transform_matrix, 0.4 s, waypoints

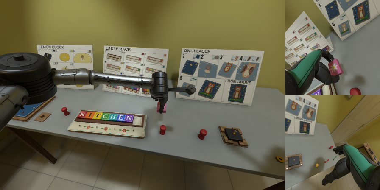R 421 -411 270, -1 0 -100, 69 -72 -1, 96, tips 15 -12 123, 21 106 124, 4 106 125, -13 107 122, -28 104 102. L 562 18 94, 1 0 -100, -100 -3 -1, 52, tips 15 -13 124, 24 -80 126, 6 -80 125, -10 -42 56, -22 -41 51. Base. Head 11 32. Camera 149 18 495, 76 17 -63, 20 -98 -3
right matrix: 0.720 0.694 -0.008 0.421 0.694 -0.720 0.003 -0.411 -0.004 -0.008 -1.000 0.270; gripper: 0.096; thumb: 0.015 -0.012 0.123; index: 0.021 0.106 0.124; middle: 0.004 0.106 0.125; ring: -0.013 0.107 0.122; little: -0.028 0.104 0.102
left matrix: 0.033 -0.999 0.009 0.562 -0.999 -0.033 -0.005 0.018 0.005 -0.009 -1.000 0.094; gripper: 0.052; thumb: 0.015 -0.013 0.124; index: 0.024 -0.080 0.126; middle: 0.006 -0.080 0.125; ring: -0.010 -0.042 0.056; little: -0.022 -0.041 0.051
base: 0.000 0.000 0.000
head: 0.199 0.551

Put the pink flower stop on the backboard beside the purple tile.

right matrix: 0.720 0.694 -0.007 0.421 0.694 -0.720 0.002 -0.411 -0.004 -0.007 -1.000 0.270
left matrix: 0.065 -0.998 -0.003 0.525 -0.998 -0.065 0.005 0.105 -0.005 0.002 -1.000 0.087; gripper: 0.037; thumb: 0.016 -0.026 0.123; index: 0.024 -0.073 0.124; middle: 0.006 -0.074 0.124; ring: -0.011 -0.044 0.055; little: -0.021 -0.042 0.051
head: 0.201 0.549
